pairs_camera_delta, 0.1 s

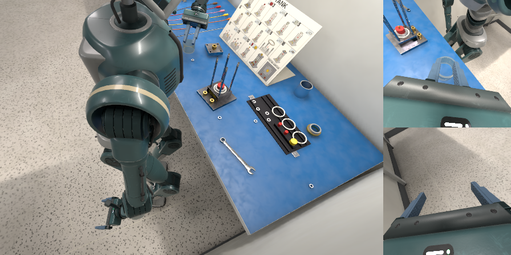R -436 419 988, -86 27 42, 1 -84 55, 110. L -10 -383 897, -29 96 4, -95 -29 11, 29. Base. Camera 1568, 9 -54 -84

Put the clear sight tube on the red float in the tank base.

L: position x=+28 y=+12 z=-42 rotation rx=-0.2 ry=-1.2 rz=-1.1 grip=+3
